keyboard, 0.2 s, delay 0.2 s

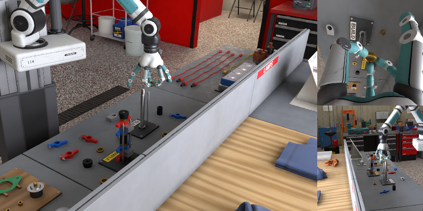R -3 618 1444, 4 100 -1, 24 -2 -97, 26, tips 0 -21 132, 92 -30 144, 12 17 132, -12 17 132, -90 -29 145. Camera 1670, 2 44 90, 100 -5 0

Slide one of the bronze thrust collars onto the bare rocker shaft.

> a6 f1 w1 e1 x15
